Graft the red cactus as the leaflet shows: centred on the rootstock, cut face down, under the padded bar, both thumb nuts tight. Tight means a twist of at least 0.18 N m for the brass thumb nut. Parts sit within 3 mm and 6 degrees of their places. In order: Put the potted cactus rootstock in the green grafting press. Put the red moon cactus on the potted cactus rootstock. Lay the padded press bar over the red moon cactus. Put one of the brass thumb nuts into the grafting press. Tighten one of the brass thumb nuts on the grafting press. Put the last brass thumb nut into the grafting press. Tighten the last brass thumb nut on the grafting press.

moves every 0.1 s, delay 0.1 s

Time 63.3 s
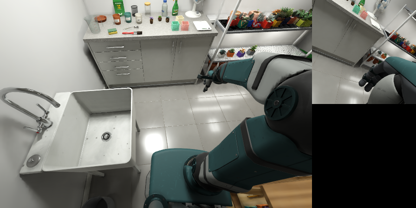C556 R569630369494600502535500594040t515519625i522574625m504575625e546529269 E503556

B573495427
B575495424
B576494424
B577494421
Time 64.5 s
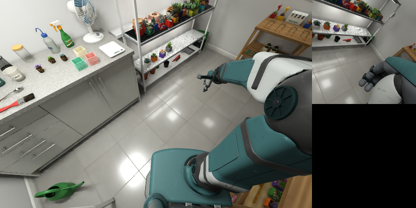C556 R569630369494600502535500594040t515519625i522574625m504575625e546529269 E503556

B576494425
B575494426
B573494429
B571495432
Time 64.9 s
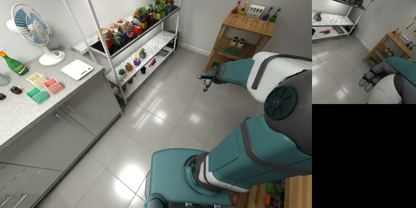C556 R569630369494600502535500594040t515519625i522574625m504575625e546529269 E503556

B568495435
B566496437
B563496440
B560496443
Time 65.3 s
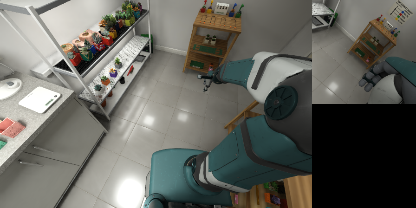C556 R569630369494600502535500594040t515519625i522574625m504575625e546529269 E503556

B557497446
B554497450
B551498453
B547498456
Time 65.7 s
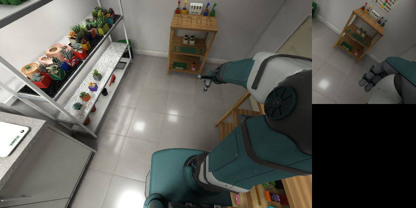C556 R569630369494600502535500594040t515519625i522574625m504575625e546529269 E503556

B543498461
B538499464
B534499469
B531499472
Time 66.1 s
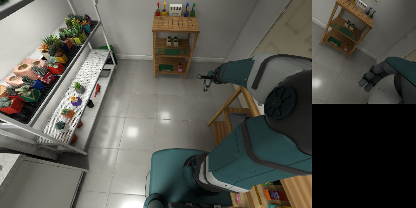C556 R569630369494600502535500594040t515519625i522574625m504575625e546529269 E503556

B527499476
R500500500 B522500482
R499499499 B517500486
B512500489
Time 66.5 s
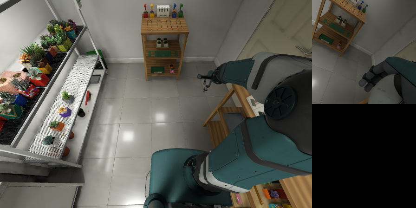C556 R569630369494600502535500594040t515519625i522574625m504575625e546529269 E503556

B508500491
hold
B504500497
B507500498
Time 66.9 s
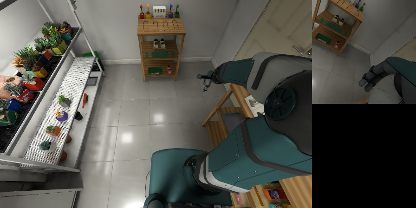C556 R569630369494600502535500594040t515519625i522574625m504575625e546529269 E503556

R500501501 B514500499
B521500501
B528500504
B533500506
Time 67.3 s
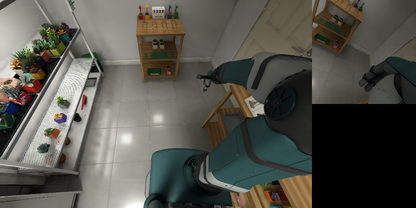C556 R569630369494600502535500594040t515519625i522574625m504575625e546529269 E503556

B539500506
B545501506
B550501507
B554501506
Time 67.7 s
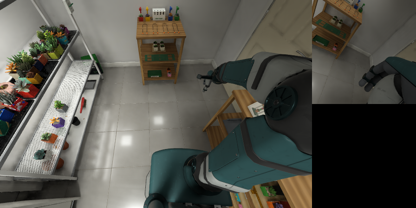C556 R569630369494600502535500594040t515519625i522574625m504575625e546529269 E503556

B559501504
B564501504
B568501504
B570501504
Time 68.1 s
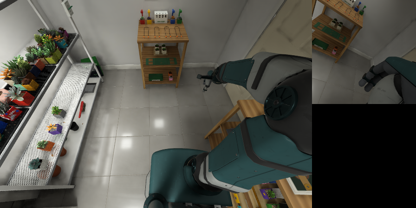C556 R569630369494600502535500594040t515519625i522574625m504575625e546529269 E503556

B572501504
B575501504
B577501503
B578500503
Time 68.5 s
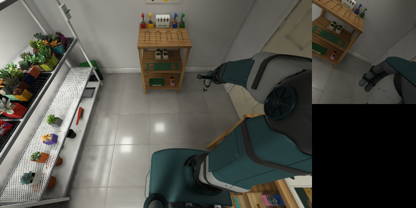C556 R569630369494600502535500594040t515519625i522574625m504575625e546529269 E503556

B578500503
B578501505
B577501506
B576500504
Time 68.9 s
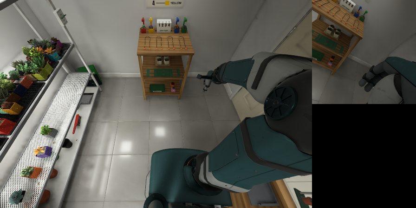C556 R569630369494600502535500594040t515519625i522574625m504575625e546529269 E503556

B575500503
B572500504
B569500505
B566500504
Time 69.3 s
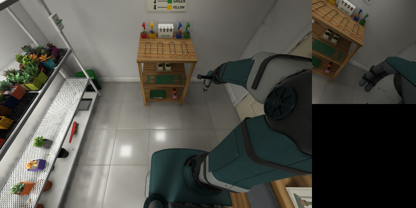C556 R569630369494600502535500594040t515519625i522574625m504575625e546529269 E503556

B562501505
B558500504
B553500502
B549500502
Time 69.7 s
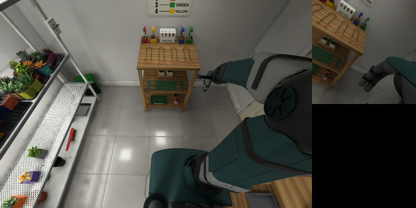C556 R569630369494600502535500594040t515519625i522574625m504575625e546529269 E503556

B544500504
B538500503
B532500502
B526500502
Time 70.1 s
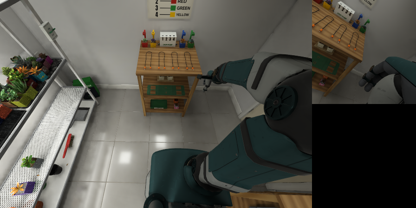C556 R569630369494600502535500594040t515519625i522574625m504575625e546529269 E503556

B519500501
B513500501
hold
hold
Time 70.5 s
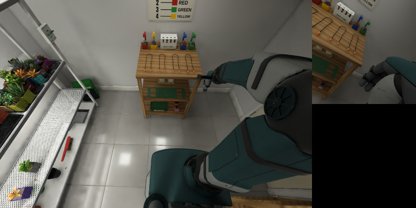C556 R569630369494600502535500594040t515519625i522574625m504575625e546529269 E503556

hold
hold
hold
hold
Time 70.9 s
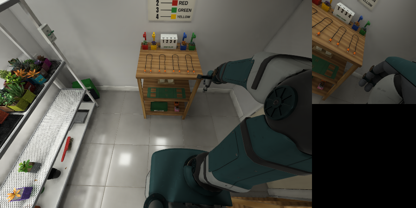C556 R569630369494600502535500594040t515519625i522574625m504575625e546529269 E503556

hold
hold
B502500496
B505500491
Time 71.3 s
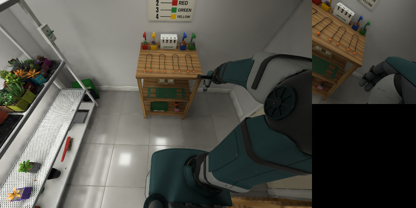C556 R569630369494600502535500594040t515519625i522574625m504575625e546529269 E503556

B509500484
B512500478
B516500472
R501500500 B519499466
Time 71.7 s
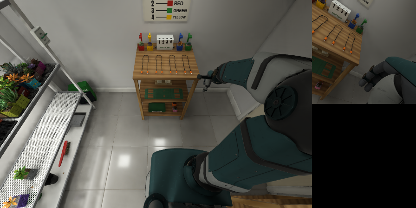C556 R569630369494600502535500594040t515519625i522574625m504575625e546529270 E503556

B522499460
B524499455
B527499451
B530498445
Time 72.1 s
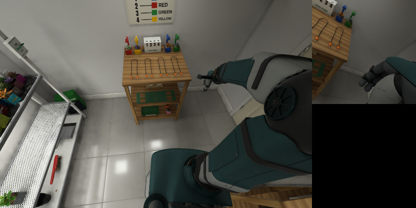C556 R569630369494600502535500594040t515519625i522574625m504575625e546529270 E503556

B534498440
B536498436
R501500500 B538498432
B540497427
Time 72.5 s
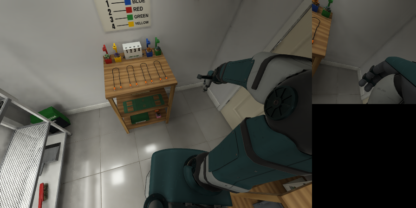C556 R569630369494600502535500594040t515519625i522574625m504575625e546529269 E503556

B542497423
B544497421
B545496419
R501500500 B546496416
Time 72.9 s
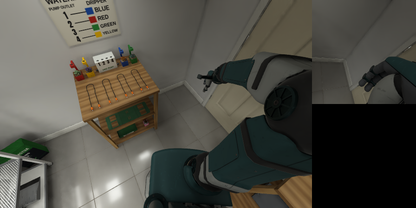C556 R569630369494600502535500594040t515519625i522574625m504575625e546529269 E503556

B547496415
B549496414
B550496410
B550495410
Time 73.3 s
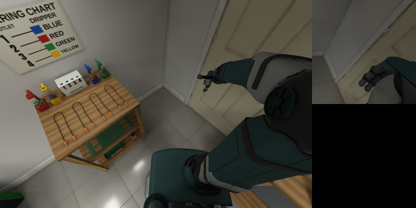C556 R569630369494600502535500594040t515519625i522574625m504575625e546529269 E503556

B549495410
B549495411
B549495413
B549495413
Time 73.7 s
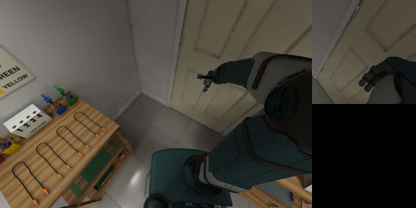C556 R569630369494600502535500594040t515519625i522574625m504575625e546529269 E503556

B548496414
B547496416
B546496418
B545496420
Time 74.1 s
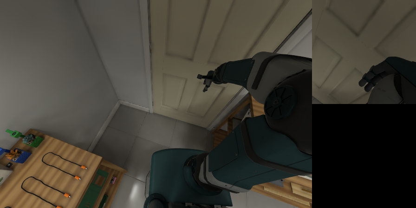C556 R569630369494600502535500594040t515519625i522574625m504575625e546529269 E503556

B543496423
B541496426
B538497431
B536497436
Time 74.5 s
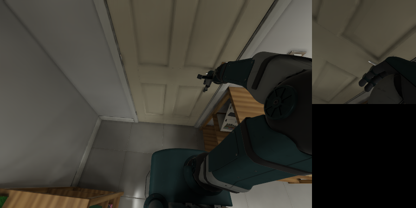C556 R569630369494600502535500594040t515519625i522574625m504575625e546529269 E503556

B534497440
B532497444
B529498451
B526498457
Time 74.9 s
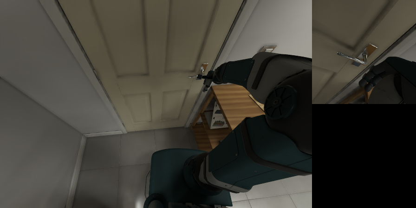C556 R569630369494600502535500594040t515519625i522574625m504575625e546529269 E503556

B523498463
R500500500 B520499467
B517499473
B514499477
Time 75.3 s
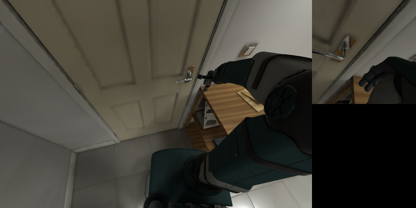C556 R569630369494600502535500594040t515519625i522574625m504575625e546529269 E503556

R500499499 B511499482
R499500499 B507499488
R499500499 B504499493
hold
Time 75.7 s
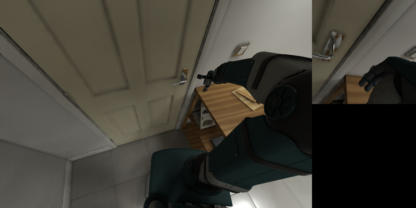C556 R569630369494600502535500594040t515519625i522574625m504575625e546529269 E503556

hold
hold
B500500500 E492497
E471487
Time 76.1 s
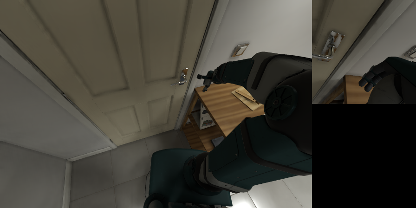C556 R569630369494600502535500594040t515519625i522574625m504575625e546529269 E503556

E438473
E403458
E375446
E359439
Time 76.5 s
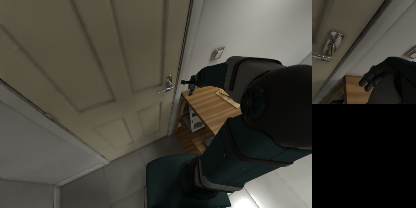C551 R542631379494600501516500599040t515519625i522574625m504575625e538530276 E492551

E358438
E372445
E400457
E437473
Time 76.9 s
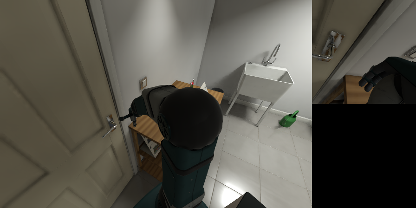C537 R455636376494600497459500591040t515519625i522574625m504575625e508535288 E459537

hold
hold
hold
hold
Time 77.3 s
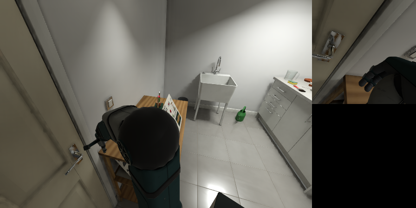C532 R426638362495600496441500581040t515519625i522574625m504575625e496537288 E447532

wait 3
Rt500497500i499504501m500496498
Rt500488502i498514502m500483489
Rt500477501i496522501m501472471
Rt500474498i495525497m502476461
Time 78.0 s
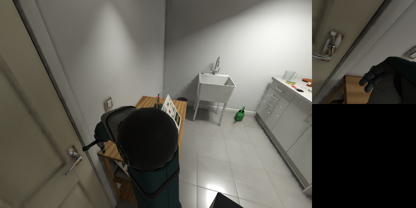C531 R425638362495600496441500580044t515516625i521580627m504569622e496537288 E446532

Rt500480497i496517496m502486466
Rm501496481
Rm500498492
Rm500500494
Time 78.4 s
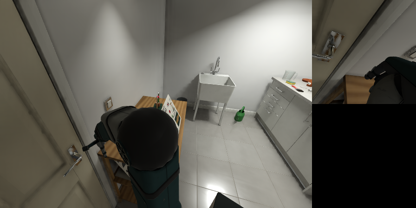C531 R425638362495600496441500580067t515491624i516601625m506544582e496537287 E446532

Rt500504501i499498501
R502502507500502500500t500517501i499488500
R506506517500504500500i500488500
R510511530499508500500t500513500i500490499
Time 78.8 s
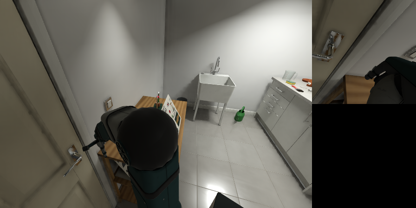C531 R425638363495600496441500581062t515494624i515598626m506544575e495537288 E446532

R515514542499510500500t500512500i500489500
R518517548500511500500t500513500i500487500
R519517551500511501500t500509500i500492500m500500499
R520517552500511501500t499500500i500499500m500500499
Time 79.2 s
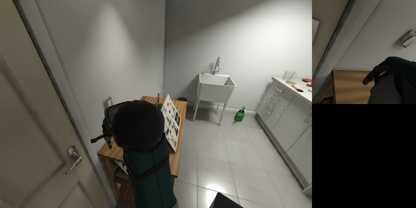C531 R430644378494600496452501588036t515512624i515582625m506544574e490539298 E446532

R520518552500510500500t500502500i500498500m500499500
R521518552501509500500t501509499i501488499m500500499
R521517552501508500500t501500500i500499500m500500501
R521517552501508500500t500501500i500501500
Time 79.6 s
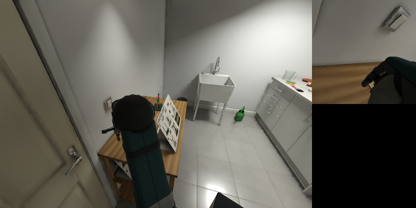C531 R437651398493600496465502594028t515517624i515576625m506543574e485544313 E446532

R521518552501507500500t500498500m500500501
R521518552502507500500
R520518551502507500500
R520518550501506500500
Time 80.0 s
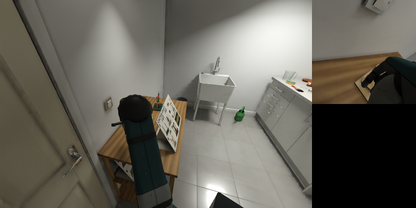C531 R444658419493600497475501597027t515518624i515577625m506543575e483552328 E446532

R520519551501506500500
R520521551501506500500
R519522549501505500500
R518525547501505500500
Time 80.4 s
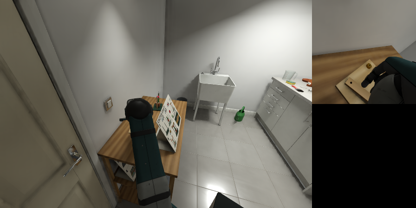C531 R452666440493600497483501599028t516518624i515577625m506543575e484564342 E446532

R517528544501505500500
R513528534
R509526522502502500500
R505517510
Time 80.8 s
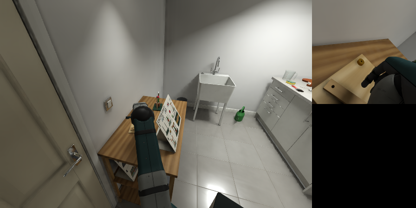C531 R458677457493600498489502599028t516518624i515577625m506543575e485580355 E446532

R502508503
hold
R500500500
hold
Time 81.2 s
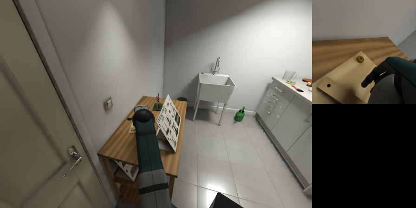C531 R459682459492600499490500599028t516518624i515577625m506543575e485584357 E446532

R500506501
R500514501500501500500
R500520501
R500521501
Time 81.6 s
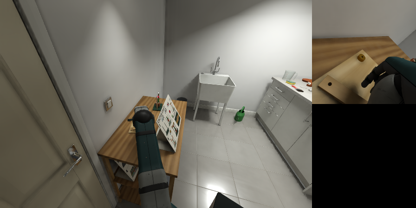C531 R459685460492600499490500600028t516518624i515577625m506543575e485586358 E446532

R500515500500500500500
hold
hold
hold
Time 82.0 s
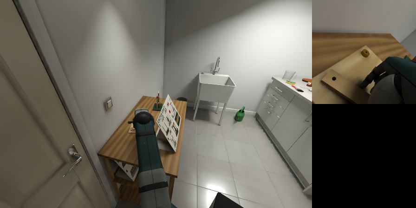C531 R459690460492600499490500600028t516518624i515577625m506543575e485590359 E446532

Rt500505500i500496500
hold
Ri500496500
Rt500503500i500496500
Rt500503500i500496500
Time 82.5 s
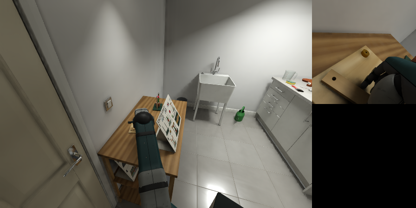C531 R459690460492600499490500600021t516522624i515573625m506543574e485590359 E446532

Ri500496500
Rt500503500i500496500
Rt499503500i499496500
Rt499503500i499496500
